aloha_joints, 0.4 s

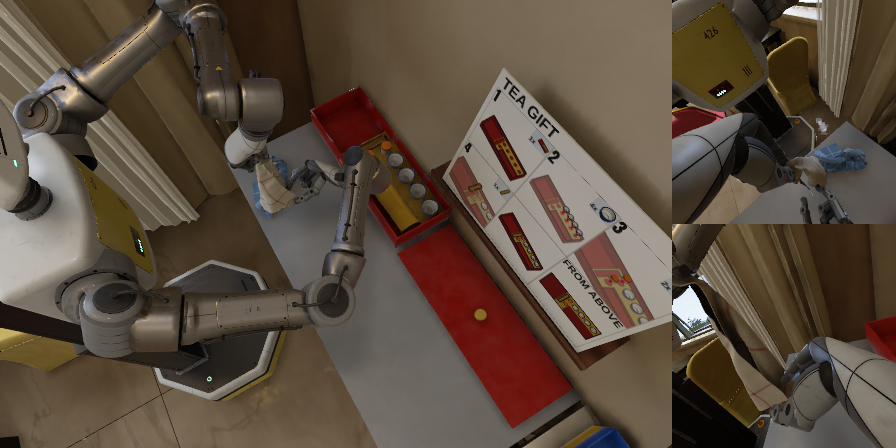R joints 60 32 -55 80 129 -87 -12, 503 -17 166, -85 1 -53, 5 100 -5, 18, tips 15 27 134, 17 75 136, 7 47 80, -11 44 72. L joints 98 34 -63 113 126 -102 -81, 456 0 357, 32 8 -94, 94 -16 30, 0, tips 17 -42 135, 19 -57 136, 7 -48 67, -11 -46 60. Torso joints 759. Base. Camera 402 -562 1169, 14 37 -92, 88 -48 -6
[1.710, 0.591, -1.096, 1.977, 2.201, -1.776, -1.421, 0.00, 0.017, -0.042, 0.135, 0.019, -0.057, 0.136, 0.007, -0.048, 0.067, -0.011, -0.046, 0.060, 1.050, 0.561, -0.962, 1.395, 2.251, -1.514, -0.211, 0.17, 0.015, 0.027, 0.134, 0.017, 0.075, 0.136, 0.007, 0.047, 0.080, -0.011, 0.044, 0.072, 0.759, 0.000, 0.000, 0.000]

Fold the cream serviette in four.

[1.710, 0.591, -1.096, 1.977, 2.201, -1.776, -1.422, 0.00, 0.020, -0.065, 0.126, 0.022, -0.034, 0.126, 0.007, -0.048, 0.067, -0.011, -0.046, 0.060, 1.027, 0.571, -0.967, 1.438, 2.241, -1.489, -0.203, 0.17, 0.015, 0.027, 0.134, 0.016, 0.075, 0.136, 0.007, 0.047, 0.080, -0.011, 0.044, 0.072, 0.759, 0.000, 0.000, 0.000]
